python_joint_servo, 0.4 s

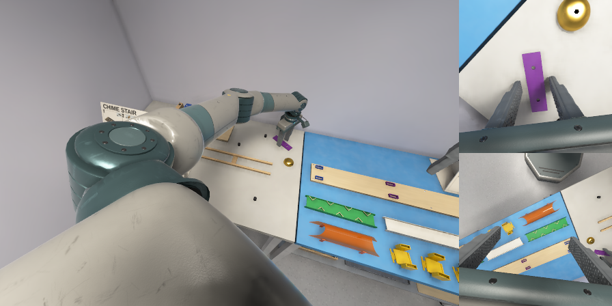R joints 112 31 -89 112 -68 95 -98, 511 -108 1268, 0 0 -100, 0 100 0, 128. L joints 62 29 -76 41 74 -71 102, 741 385 795, 0 0 -100, -100 0 0, 52. Torso joints 831. Base. Head 51 52. Camera 104 59 1548, 38 47 -80, 78 -63 0
right.servo_j([1.951, 0.547, -1.547, 1.950, -1.189, 1.652, -1.718])
right.gripper.move(0.128)
left.servo_j([1.086, 0.504, -1.331, 0.716, 1.292, -1.247, 1.774])
left.gripper.move(0.052)
torso.move(0.831)
base.move(0.000, 0.000, 0.000)
head.move(0.889, 0.916)

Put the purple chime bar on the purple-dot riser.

left.servo_j([1.086, 0.503, -1.331, 0.712, 1.292, -1.246, 1.771])
left.gripper.move(0.012)
